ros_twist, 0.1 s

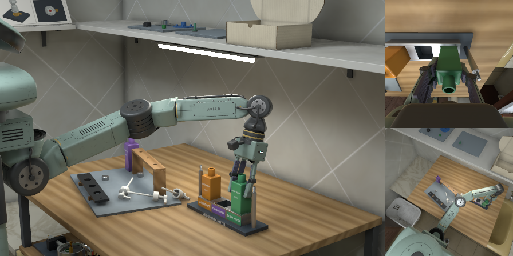R 768 -280 115, -26 0 -97, 1 -100 0, 43. Base. Camera -290 -1495 704, 57 79 -24, 81 -59 0

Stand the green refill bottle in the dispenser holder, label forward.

twist: {linear: {x: 0.001, y: 0.000, z: -0.028}, angular: {x: 0.00, y: 0.00, z: 0.00}}
gripper: {position: 0.032}
cmd_vel: {linear: {x: 0.000, y: 0.000}, angular: {z: 0.00}}
